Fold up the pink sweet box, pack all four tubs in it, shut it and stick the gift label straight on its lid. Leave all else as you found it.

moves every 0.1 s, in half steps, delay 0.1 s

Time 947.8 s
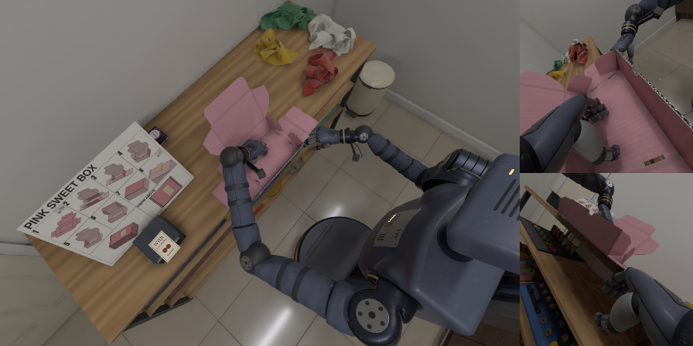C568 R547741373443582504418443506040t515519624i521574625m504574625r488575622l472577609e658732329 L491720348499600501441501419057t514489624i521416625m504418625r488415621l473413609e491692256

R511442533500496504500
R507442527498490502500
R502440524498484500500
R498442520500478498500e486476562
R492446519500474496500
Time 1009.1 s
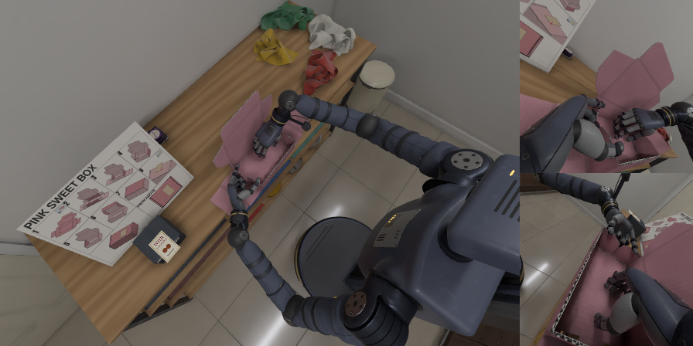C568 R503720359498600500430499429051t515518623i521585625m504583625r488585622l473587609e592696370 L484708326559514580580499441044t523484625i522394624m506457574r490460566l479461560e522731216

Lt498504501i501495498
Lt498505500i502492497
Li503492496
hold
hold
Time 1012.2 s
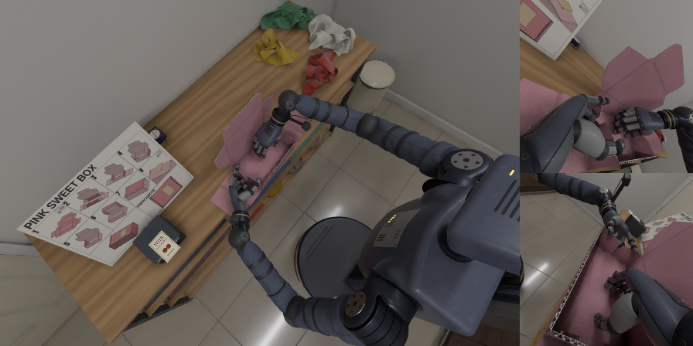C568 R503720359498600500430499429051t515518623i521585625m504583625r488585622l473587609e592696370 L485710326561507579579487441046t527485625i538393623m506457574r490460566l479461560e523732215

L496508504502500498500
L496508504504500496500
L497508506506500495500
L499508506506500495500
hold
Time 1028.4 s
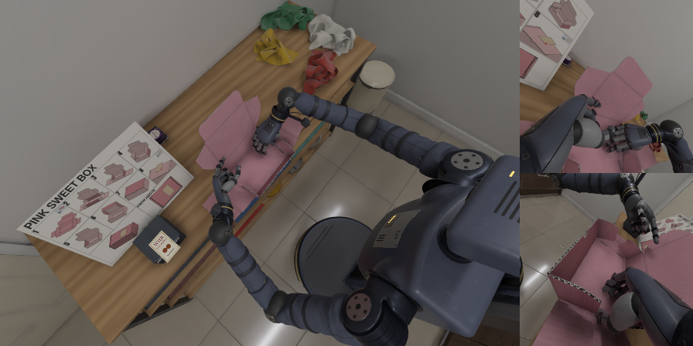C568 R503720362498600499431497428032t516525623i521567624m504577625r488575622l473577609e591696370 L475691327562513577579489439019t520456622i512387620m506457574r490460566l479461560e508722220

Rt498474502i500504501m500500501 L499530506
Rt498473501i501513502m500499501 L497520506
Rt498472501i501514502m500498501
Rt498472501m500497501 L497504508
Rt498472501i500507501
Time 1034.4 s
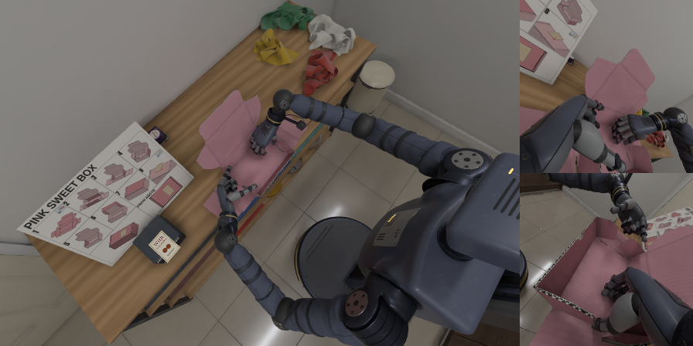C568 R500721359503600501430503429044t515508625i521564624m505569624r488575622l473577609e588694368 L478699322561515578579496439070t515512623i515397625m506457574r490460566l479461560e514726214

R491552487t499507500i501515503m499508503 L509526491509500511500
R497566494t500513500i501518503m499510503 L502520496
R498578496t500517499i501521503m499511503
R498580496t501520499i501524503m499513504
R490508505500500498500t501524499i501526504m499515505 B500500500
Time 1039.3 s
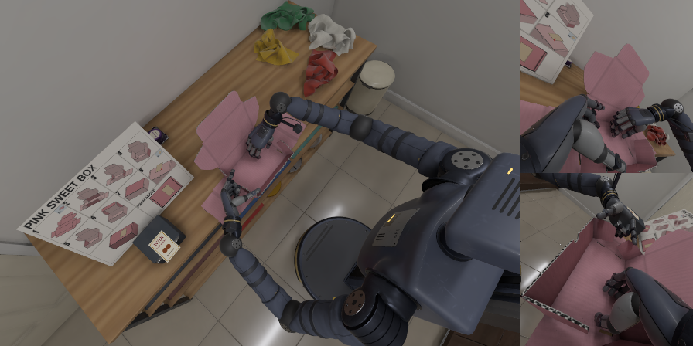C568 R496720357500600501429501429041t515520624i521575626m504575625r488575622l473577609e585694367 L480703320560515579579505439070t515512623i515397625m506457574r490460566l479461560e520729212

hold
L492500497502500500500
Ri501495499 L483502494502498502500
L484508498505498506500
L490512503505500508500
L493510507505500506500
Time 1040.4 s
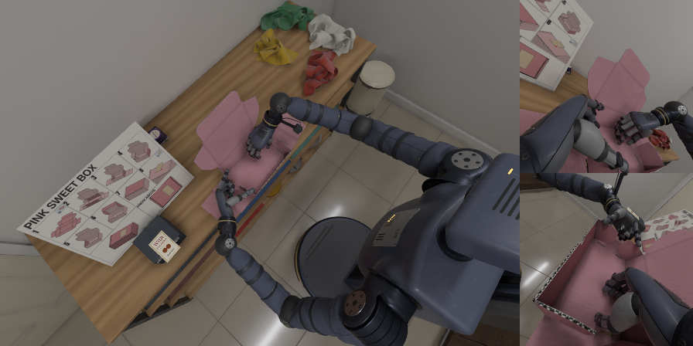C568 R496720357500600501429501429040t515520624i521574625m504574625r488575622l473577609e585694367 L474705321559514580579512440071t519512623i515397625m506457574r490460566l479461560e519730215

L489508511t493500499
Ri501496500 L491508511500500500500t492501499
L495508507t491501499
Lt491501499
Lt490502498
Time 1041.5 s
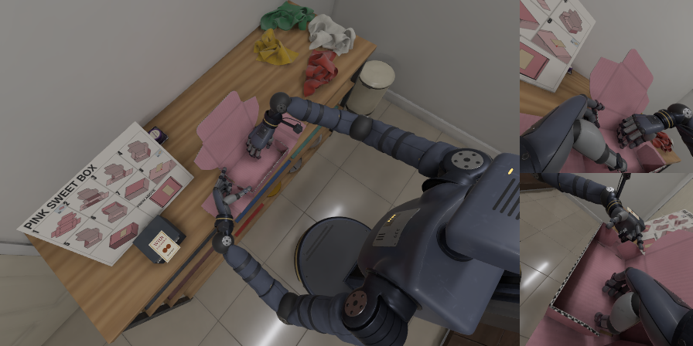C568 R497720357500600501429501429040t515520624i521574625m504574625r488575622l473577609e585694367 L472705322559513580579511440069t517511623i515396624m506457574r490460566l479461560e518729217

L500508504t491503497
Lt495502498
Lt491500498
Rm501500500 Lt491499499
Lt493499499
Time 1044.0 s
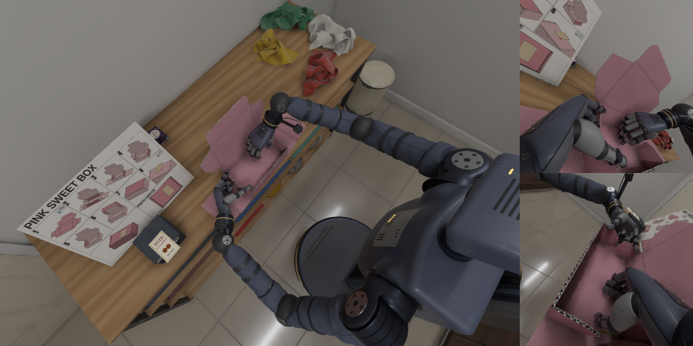C568 R497720357500600501429501429040t515520624i521574625m504574625r488575622l473577609e585694367 L473707322560514579579503439058t519504625i517407627m506457574r490460566l479461559e517728216

L504510500t497474499i500520499m500500497r500500497
Lt497488498i500508498m500500497r500500497l501499497
L500506502t494514497i498479498m500500503r500500502l500500502
Lt493528496i498470498r500500502l500500502
R498502502500500500500 L498502502t492540495i499463496r499499503
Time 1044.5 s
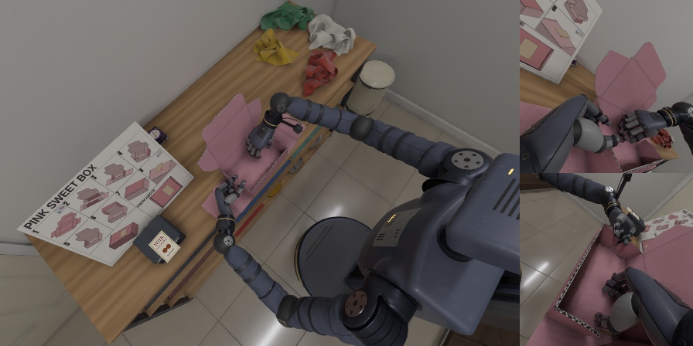C568 R497720357500600501429501429040t515520624i521574625m504574625r488575622l473577609e585694367 L474708322560514579579502439014t520475626i516435628m506457570r491460562l479460556e517729215

Lt492538493i498465494r500500502l500500502
Lt493529493i498472493
Ri500501500 Lt492517494i497481494r500500501
Lt492508497
Lt491500500
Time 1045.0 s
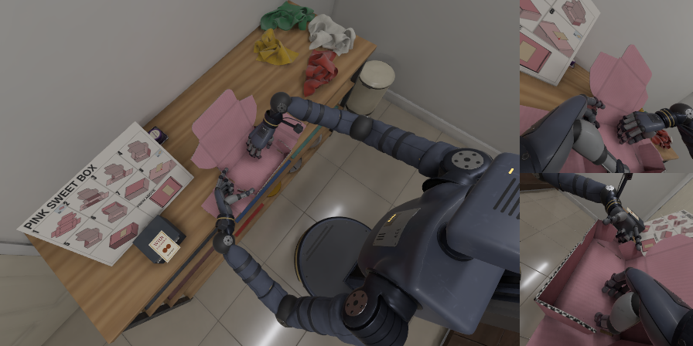C568 R497720357500600501429501429039t515520624i522572625m504574625r488575622l473577609e586694367 L474706322560514579579503439081t519521619i518393623m506456574r490460566l479461559e517728216

Ri500501500 Lt489494502i495499499
Ri500501500 Lt489490502i495501500
Ri499502500 Lt489489502i494503500
Lt489490501i494504501
Lt489493500i494505501
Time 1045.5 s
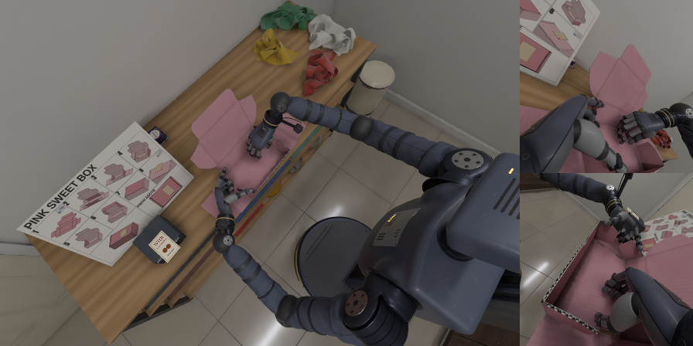C568 R497720358500600501429501429039t515520624i521573625m504574625r488575622l473577609e586694367 L474706322560514579579503439076t516515622i518392623m506456574r490460566l479461559e516728216

Lt490498498i493505500
Lt492502497i493505500
Lt496503497i493503499
Lt495501498i493501499m499500501
Lt500499499
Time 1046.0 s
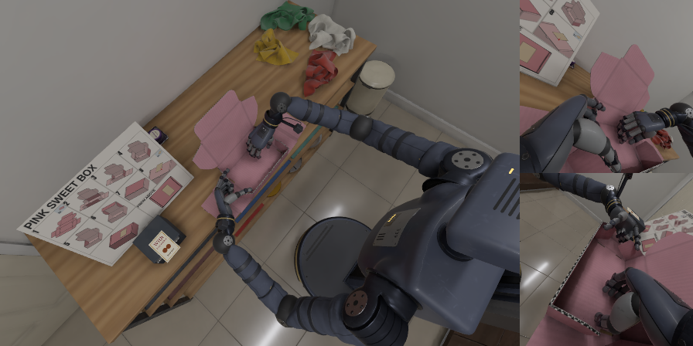C568 R497720357500600501429501429040t515520624i521574625m504574625r488575622l473577609e585694367 L474706322560514579579504439066t507510621i516401625m506457574r490460566l479461559e517728216

Ri501501500 Lt502496502i493499499
Lt506496504
Lt506497504
Lt505499502i493498499
Ri500499500 Lt503500500
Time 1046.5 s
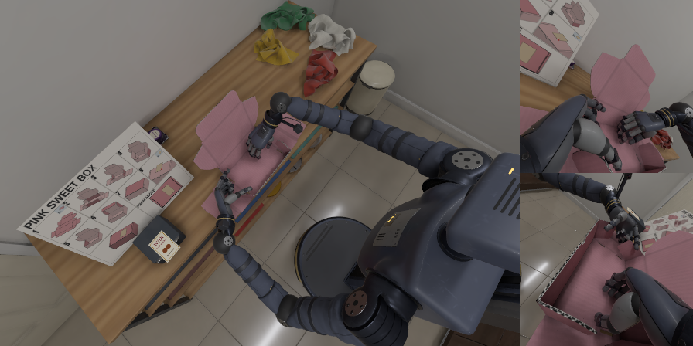C568 R497720357500600501429501429040t515520624i521575625m504574625r488575622l473577609e585694367 L474706322560514579579505439061t511506624i515403626m505457575r490460566l479461559e517728216

Li493498499
Lt502500499i494498498m501499500
Lt501500500i494497498
hold
Lt500501500i495494497
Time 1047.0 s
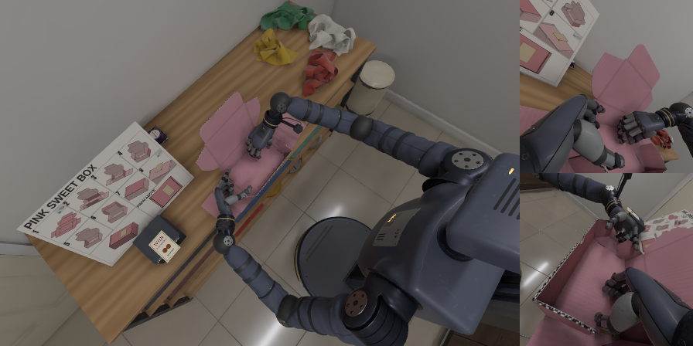C568 R497720357500600501429501429040t515520624i521574625m504574625r488575622l473577609e585694367 L474706322560514579579504439060t516505624i514404626m506456574r490460566l479461559e517728216

Li496494497
R498500500 Li496493496
R497496494500498498500 Li497492496
R499494490 Li497491496
R499504488498496498500 Lt499500501i497491495
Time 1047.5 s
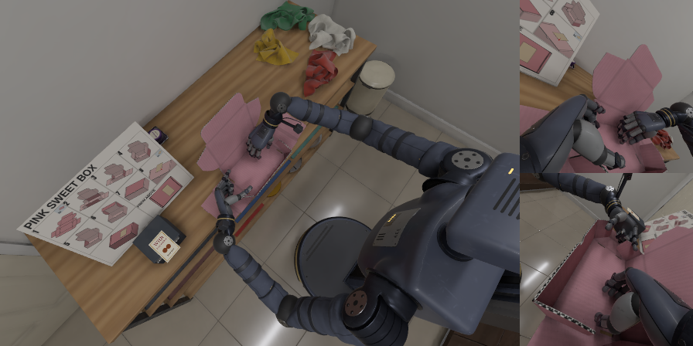C568 R497720357500600501430501429040t515520624i521574625m504574625r488575622l473577609e585694366 L474707322560514579579504439061t516506624i514405626m506456574r490460566l479461559e517728215

R499518490 Li497489494
R498528496 Li496488494
R498530500 L496512502i496488495m499501500
R498530502 L494506505
L491496507i495492497
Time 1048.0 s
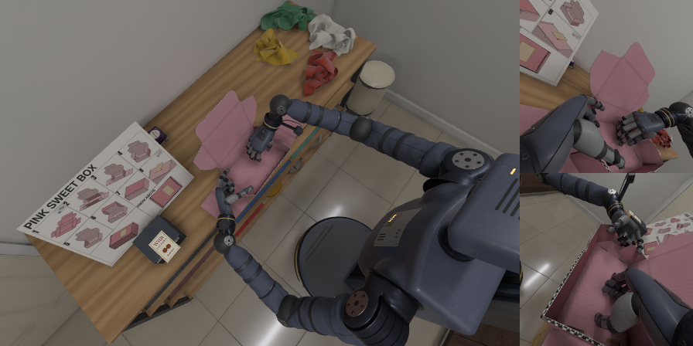C568 R497720354500600501431500428039t515519624i521573625m504574625r488575622l473577609e585695366 L474706322560514579579504439064t515506625i516398623m506456575r490460566l479461559e517728216

Ri500502501 L490488505495498492500i495495498m500501499
R500530504i499503501m500502501 L490482501493498489500i496498500
L490478497491500487500i498501501
Ri499504501 L492476497491500487500i501505503
Rt501502501i499505501m500503501 Li503508503
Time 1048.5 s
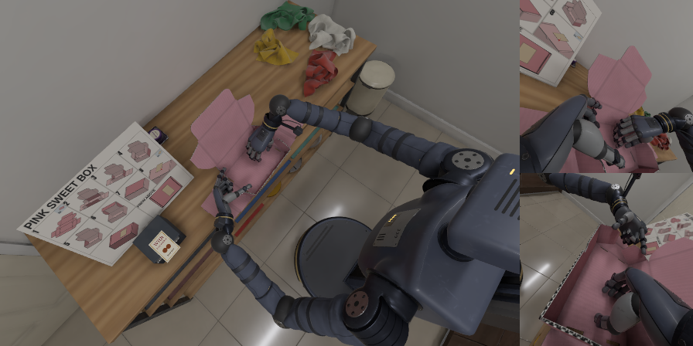C568 R497720354500600500431500427040t515518624i521572625m504573625r488575622l473577609e585695366 L473702322561514578579497439067t515506625i511392622m506457574r490460566l479461559e513726215

L494498503498500496500i504507503
hold
Ri499505501
Ri500505501 Li500501500
Ri500506501 Li500501500
L496502500
L494502499
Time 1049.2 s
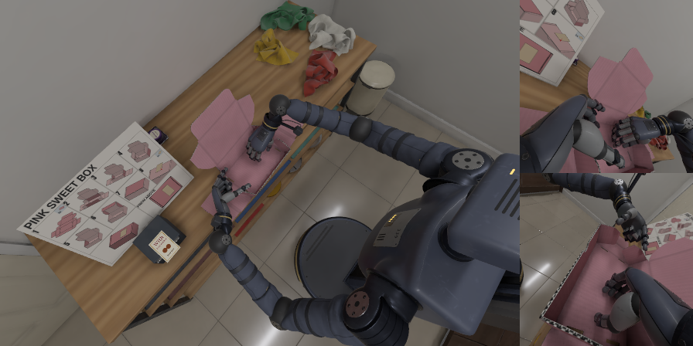C568 R497720354500600501431501427040t515519625i521573625m504574625r488575622l473577609e585695366 L473700322561514578579492439062t515506625i515401625m506457574r490460566l479461559e512725215

Rt501501500i500506501 L494504499
hold
Ri500507501
Rm500503501
hold
Rt501501500
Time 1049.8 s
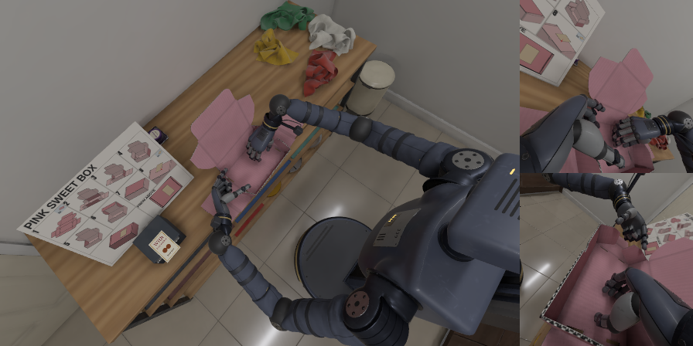C568 R497720355500600500431500427040t515519625i521573625m504574625r488575622l473577609e585695366 L472700321561514578579492439062t515506625i515401625m506457574r490460566l479461559e512725214

Rt501501499i500507501
hold
Ri500508501
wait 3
Rt501502501
Ri500509501m500502501
hold
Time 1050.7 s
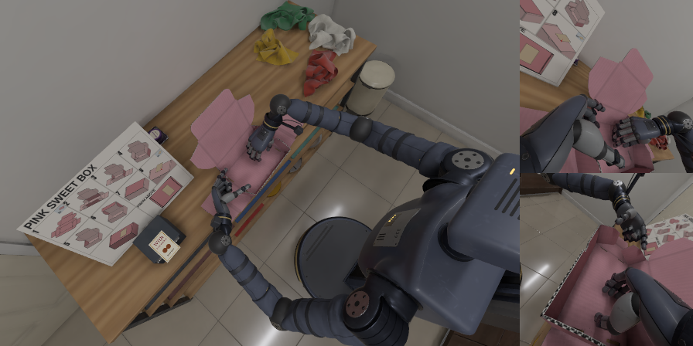C568 R497720355499600500431499427040t515519624i521573625m504575625r488575622l473577609e585695366 L473700321561514578579492439062t515506625i515401625m506457574r490460566l479461559e512725214

hold
L487510507502502500500
L477518512504504502500
Rt500501500 L473522515506504501500
L473520515506506501500
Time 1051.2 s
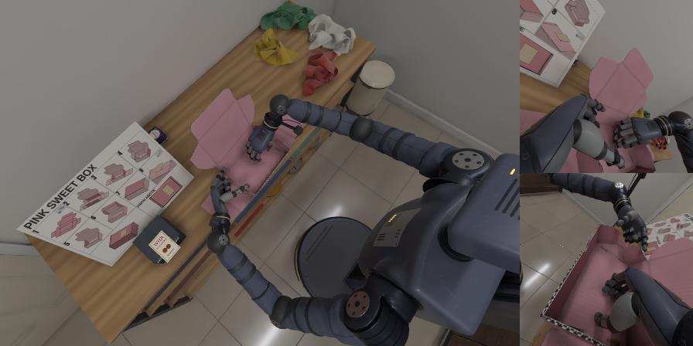C568 R497720355500600500431500427040t515520624i521574625m504575625r488575622l473577609e585695366 L471701322562513577578494438062t515506625i515401625m506457574r490460566l479461559e511725216

L483518510502506496500
Ri500509501 L492520503493504491500
Rt500501500 L502514496489504489500
Rt500500501m499501500 L507508491489504489500
Rt500500501 L511508491491504489500
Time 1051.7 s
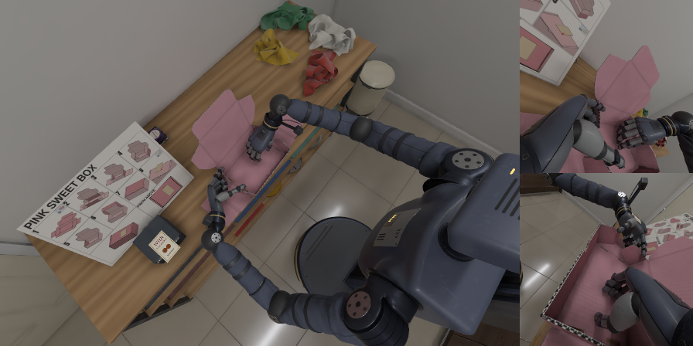C568 R497720355500600500431500427040t515520624i521574625m504575625r488575622l473577609e585695366 L468705323566511574575490435062t515506625i516401626m506457574r490460566l479461559e510724219

Rt500500501 L511510493493504491500
Rt500499500 L511512493495504494500
Rm500499500 L509514493
Rm501499500 L506512497
hold
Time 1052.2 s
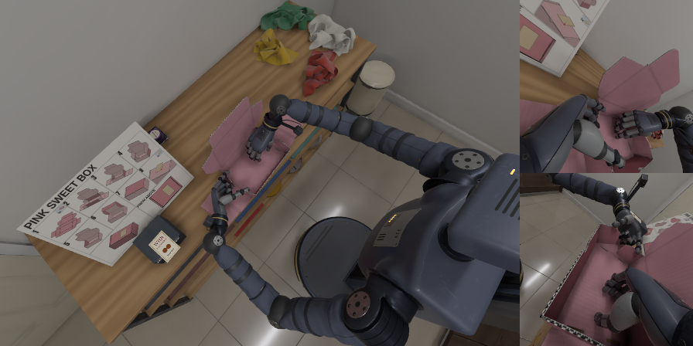C568 R497720355500600501431500427040t515520625i521574625m503575625r488575622l473577609e585695366 L472705320569510572572484433062t515506625i517402626m506457574r490460566l479461559e510724215

Ri500510500
L496508502
Rt500499500 Lt499508498
Ri500507501
Ri500506501 Lt499507498
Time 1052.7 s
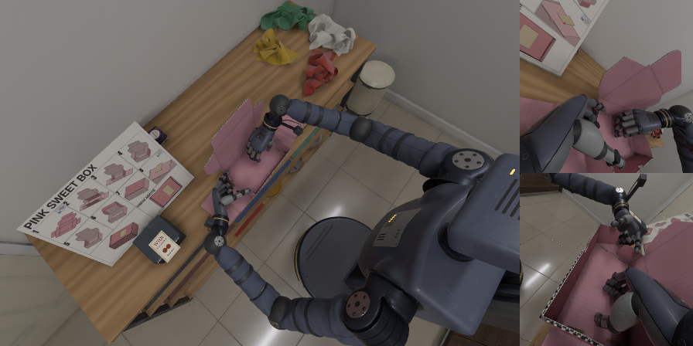C568 R497720354500600501431500428042t515519624i521577625m504574625r488575622l473577609e585695366 L473705320569510572572484433063t515507625i517401626m506457574r490460566l479461559e510724215

hold
Ri500505501
hold
Ri500504501m499500500
hold
Rt500501500i500504501
Ri500503501
Rm501500500
hold
Ri501502501
L496508502498500500500
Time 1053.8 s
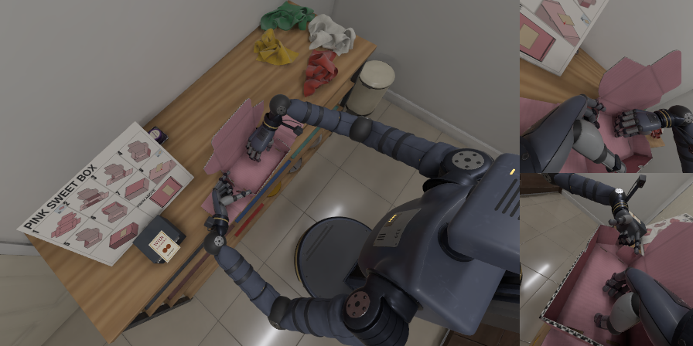C568 R497720354499600500431499428042t515518624i521576626m504574625r488575622l473577609e585695366 L473705320569510572572484433070t514514622i517401626m506457574r490460566l479461559e510724215

Rt500502500 L498510502502498504500
L498514502507498507500
Ri500502501 L498514504507498507500
Rt500503500 L498514504505498506500
Ri500501500 L500512504502494502500
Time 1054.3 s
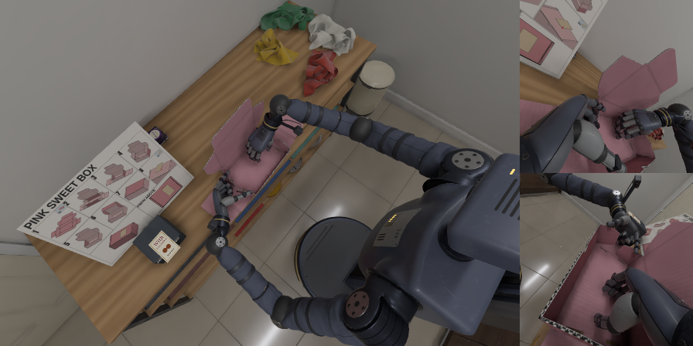C568 R496720354499600500431499428042t515518624i521576626m504574625r488575622l473577609e585695366 L473706320567511573574492433070t515514622i517401626m506457574r490460566l479461559e512725215

L501510506500490500500t497499500
L503510506500490500500
Rt500504500 L503510506500490500500t495499500
Ri500500501 L503510506500490498500t494499499
L501510506500492498500t494498499
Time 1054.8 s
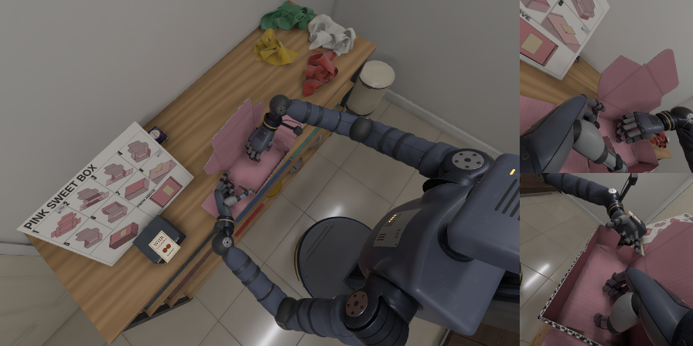C568 R496720354500600500431500428042t515518624i521576625m504574625r488575622l473577609e585695366 L474707321561511579579494439070t517514623i516401626m506457574r490460566l479461559e516728214

Ri500499500
hold
L498510502498500500500
Rt500504500i501498500
Lt511491503
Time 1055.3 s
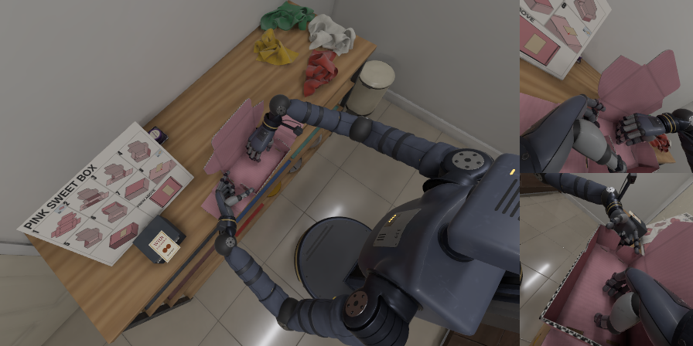C568 R496720354500600500431500428042t515519624i521576625m504574625r488575622l473577609e585695366 L474707321559510580581493441069t516513622i516401625m506457574r490460566l479461559e517728214

Rt500505500 Lt515477502
Ri500497501 Lt513479501
Lt506485499
hold
Ri500497500
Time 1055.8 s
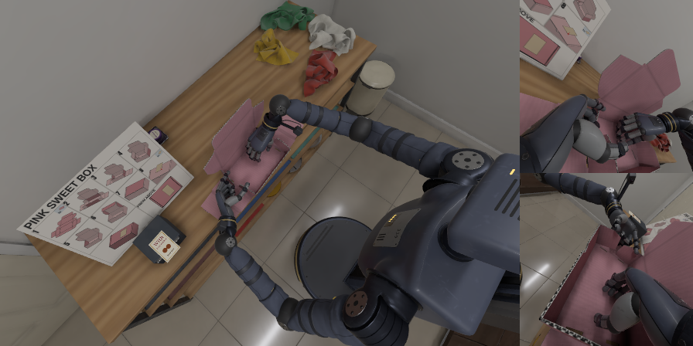C568 R496720354500600500431500428042t515518625i521575626m504574625r488575622l473577609e585695366 L474707321559511580581494441047t530490624i517401625m506457574r490460566l479461559e517728213

Rt500506499
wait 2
Rt500506499
Ri500496499
hold
Rt500506499
L496508502498500496500
L496504504493500491500
Rt500507500i500495500 L496502504489500487500
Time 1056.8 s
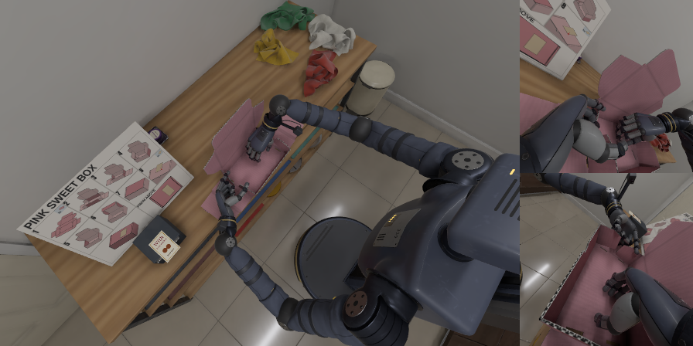C568 R496720354500600500431500428041t515519624i521575625m504574625r488575622l473577609e585695366 L474707321559510580581494441046t530490623i517401626m506457574r490460566l479461559e517728213

Rm499501500 L496504502491500489500
L496506502
hold
Ri500494500
Lt489505501
Lt487515502
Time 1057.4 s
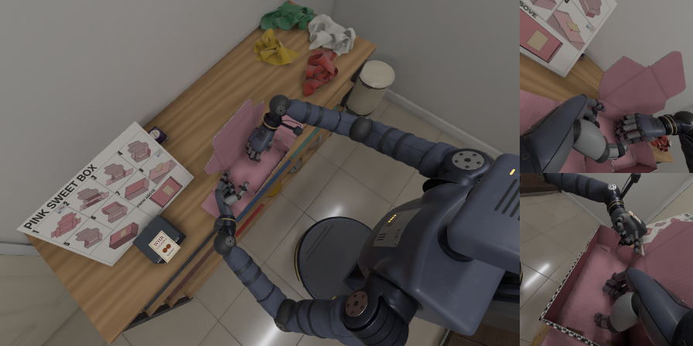C568 R496720354500600500431500428041t515519625i521575625m503575625r488575622l473577609e585695366 L474706321560510580580487442046t530490623i517401626m506457574r490460566l479461559e515727213

Rm501499500 Lt488515501
Lt493516499
Ri501494500
hold
hold
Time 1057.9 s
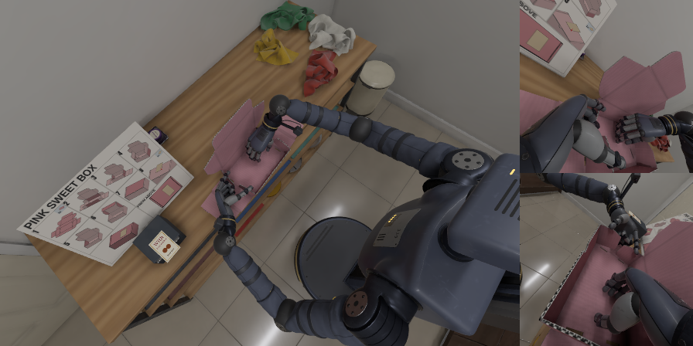C568 R496720354500600500431500428041t515519625i521575626m504574625r488575622l473577609e585695366 L474706321560510580580487442065t516509624i517401626m506457574r490460566l479461559e515727213

Ri500494499
Rt500507499
Ri500494499
hold
Rt501506499
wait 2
Rt501506499 L498510502500500502500
L498512502505500506500
L498514502505500508500
Rt501505499 L498512504505500506500
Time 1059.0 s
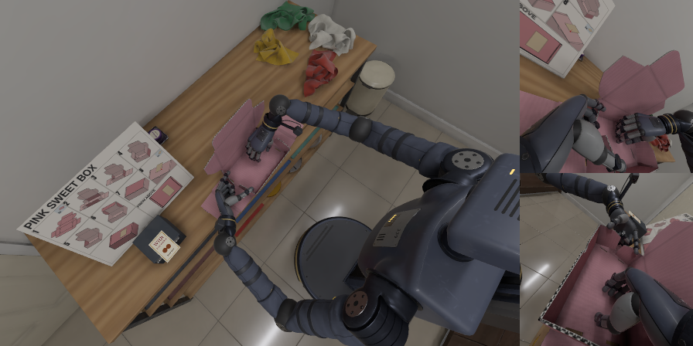C568 R496720354499600500431500428039t515520624i521574625m504574625r488575622l473577609e585695366 L474706321559511580580490441067t515511623i517401626m506457574r490460566l479461559e516728213

hold
Lt496498500
Rt500504500i499494500 Lt494493501
Ri499495500 Lt492493501
Rt501503501 Lt492487503
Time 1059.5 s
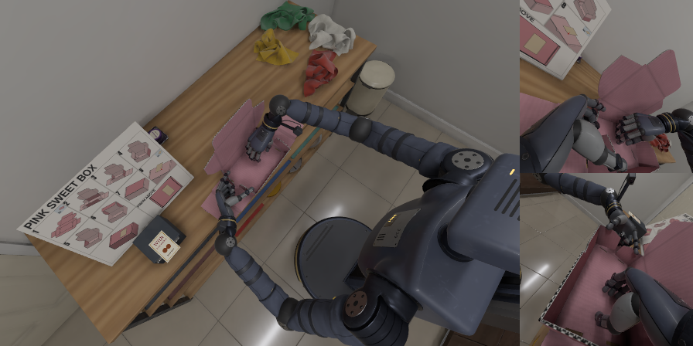C568 R496720354499600500431499428038t515521624i521574625m504574625r488575622l473577609e585695365 L474707321559510580581494441066t517510623i517401626m506457574r490460566l479461559e517728214

L496510502t492474502
Rt501502500 Lt492469499
Lt491480497
Rt501501500i500495499 Lt493498498i498496499
Lt495510499i498492497
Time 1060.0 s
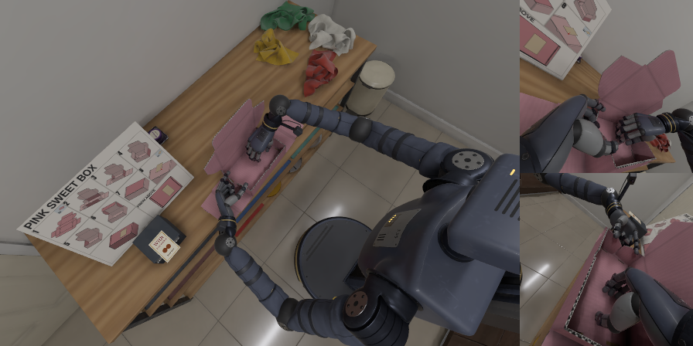C568 R496720354499600500431500427038t514521624i520573625m504574625r488575622l473577609e585695365 L474707321559510580581494441036t513479625i516401626m506457574r490460566l479461559e517728213

Rt502501500i501496499 Lt498513500i499490496
Rt502500500
Ri501496500
hold
Rt501499501
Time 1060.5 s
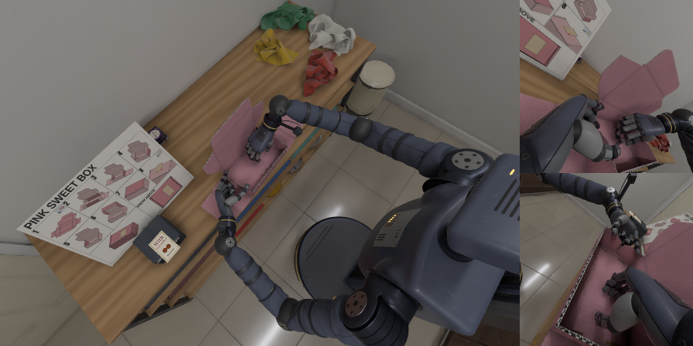C568 R496720354500600500431500428038t515521624i521574625m504574625r488575622l473577609e585695365 L474707321559510580581494441049t515490625i516396624m506457574r490460566l479461559e517728213

Ri500497500
Rt501499501
Ri500497500
Rt501498501 L501512506
L503512510
Rt501497500i500498500 L505512512
L505514512498500500500
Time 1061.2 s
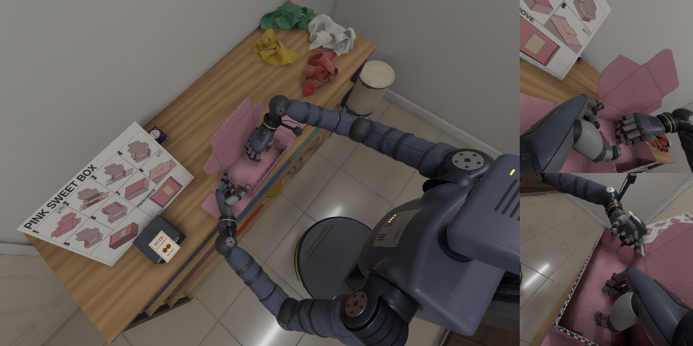C568 R496720354500600501431500428038t515521625i521573625m504574625r488575622l473577609e585695365 L474707321559510580581494441050t515491625i517395624m506457574r490460566l479461559e517728214

L503514512
Rt501497500 L503514512
Rt501497501 L503514510t501503500i498498499
Rt501496501i500499500 Lt503502500
L498512504t504501500
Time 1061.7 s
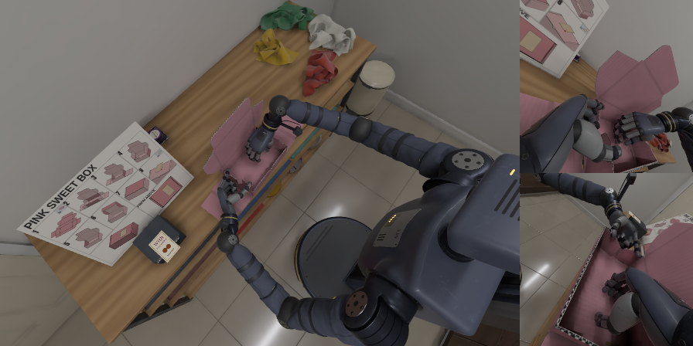C568 R496720354499600500431500428038t515520624i521573625m504574625r488575622l473577609e585695365 L476707323559511580581494441051t516492625i517395624m506457574r490460566l479461559e518729215

Lt502491500
Ri500500501 Lt498485499
Lt497485499
Rt501495501 Lt496490499
Ri500501501 Lt495499499
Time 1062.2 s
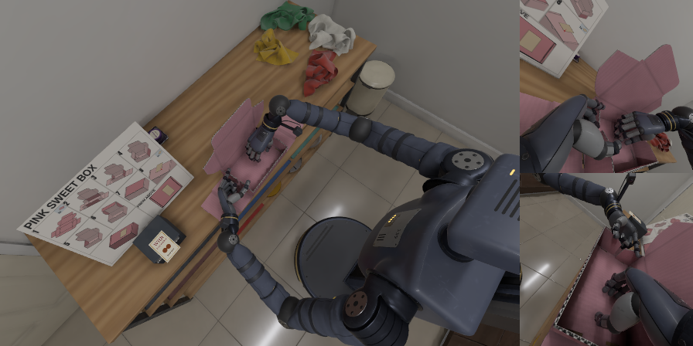C568 R496720354499600500431500427038t515520624i521573625m504574625r488575622l473577609e585695365 L476707323559511580581495441040t519481625i518396625m506457574r490460566l479461559e518729215

Lt495503499i497496498
Rt501495501 Lt495506500i497495498
Rt501494501i500502500 Lt495503500i501500500
Lt495502501
Ri500502500 Li500501500
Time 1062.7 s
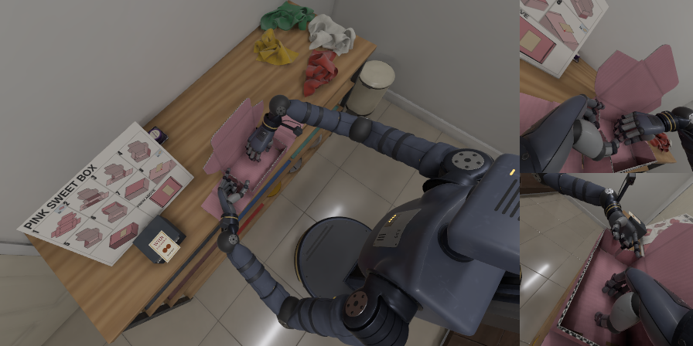C568 R496720354499600500431499427038t515521624i521573626m504574625r488575622l473577609e585695365 L476707323559511580581495441040t517481624i518395624m506457574r490460566l479461559e518729215

hold
Rt502493501i500502500 Lt496501500
Ri500503501
Rt502492501
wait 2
Rt502492501
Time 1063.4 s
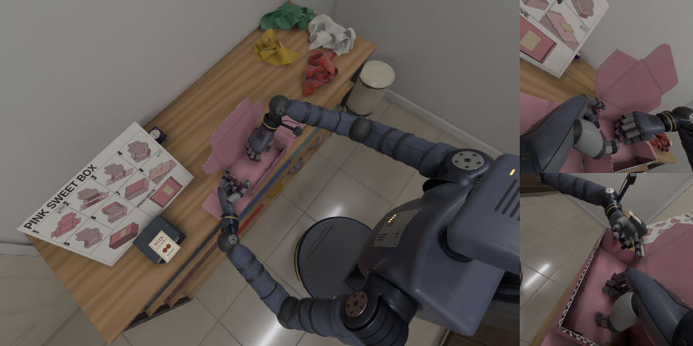C568 R496720354500600500431500427038t515520624i521573625m504574625r488575622l473577609e585695365 L476707323559511580581494441039t517481625i519397625m506457574r490460566l479461559e518729215

Ri501504501
Rt502491501
hold
R505528506
R505518506i500505500
R503508506
R503496506t501493500
R502474502t500496500
R500438500t499503499i500499500 Lt501500499
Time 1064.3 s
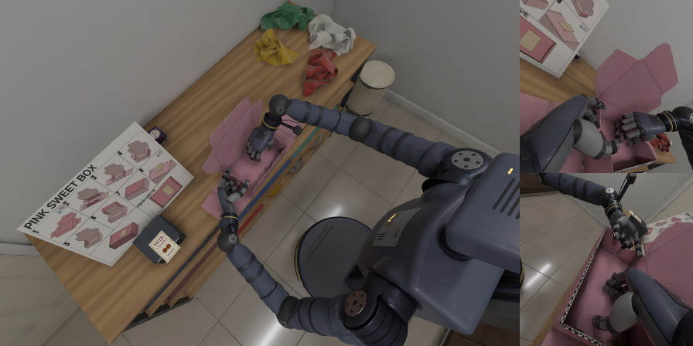C568 R497720355501600500431501428048t517513625i521577625m504574625r488575622l473577609e585694366 L476707323559511580581494441039t517481625i520398625m506457574r490460566l479461559e518729215

R504414504500498500500t498507499i500497500
R515412513498496500500
R529430529496492502500i500498500 Lt499500499
R548462553494488505500t500502500 Lt498500499
R559490570492486505500 Lt496500500
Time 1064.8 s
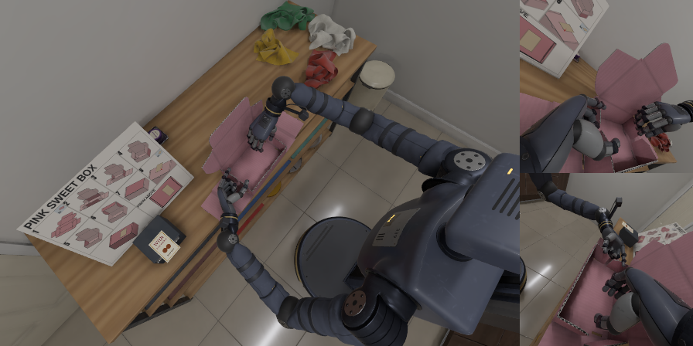C568 R500701357500600499433499426041t515518624i521575625m504574625r488575622l473577609e584686370 L476707323559511580581495441038t519480624i520398625m506457574r490460566l479461559e518729215

R562504578492486505500
R558508578494488503500
R554518575498494500500
R543536564
R522566538
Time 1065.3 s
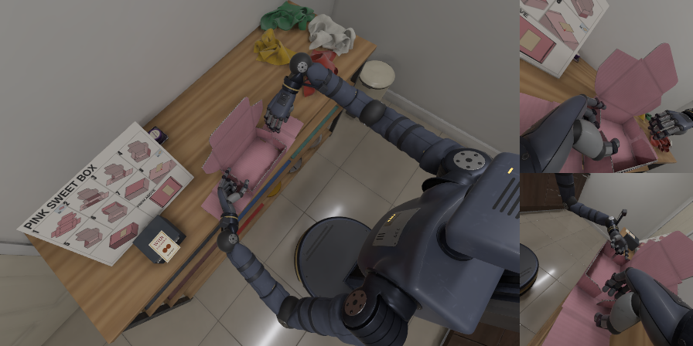C568 R516700377496600495441493419040t515519624i521575625m504574625r488575622l473577609e595686377 L476707323559511580581494441038t518480624i520398625m506457574r490460566l479461559e518729215

R501574510
R484550486
R475518472
R472506465
R474504466
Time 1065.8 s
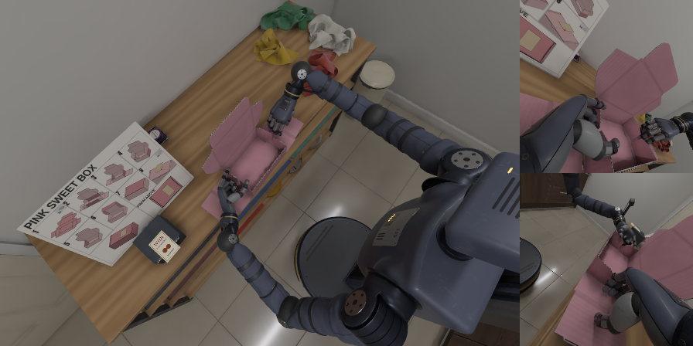C568 R516713378497600494441494419040t515519624i521575625m504574625r488575622l473577609e597692376 L476707323559511580581494441038t518480624i520398625m506457574r490460566l479461559e518729215

R474504466
R474502466
R474502464
R477500470
R486502485
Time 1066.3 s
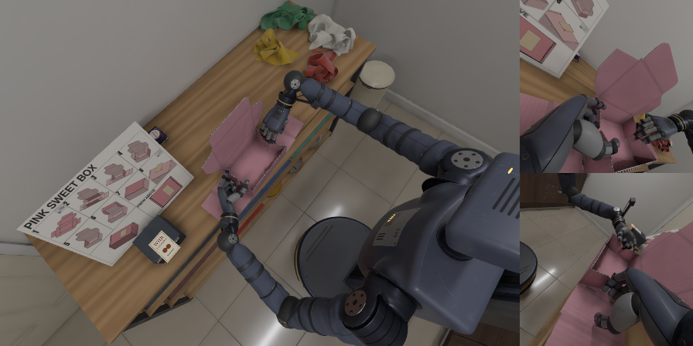C568 R510713369497600495441494419040t515519624i521574625m504574625r488575622l473577609e593693372 L476707323559511580581494441038t518480624i520398625m506457574r490460566l479461559e518729215

R498502502
R510500517
R517500526e518492514
R521500530
R521500530
